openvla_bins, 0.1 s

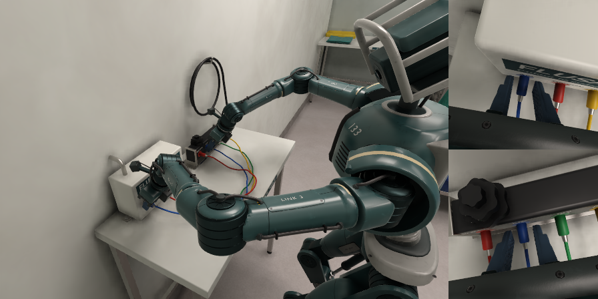R -57 -12 1116, -44 60 67, 46 -49 74, 30. L -236 169 839, -42 61 67, 47 -48 73, 30. Base. Camera 1508, -1 -84 -55

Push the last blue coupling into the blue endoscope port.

134 123 120 128 128 127 69 134 122 120 128 128 128 69 128 128 128
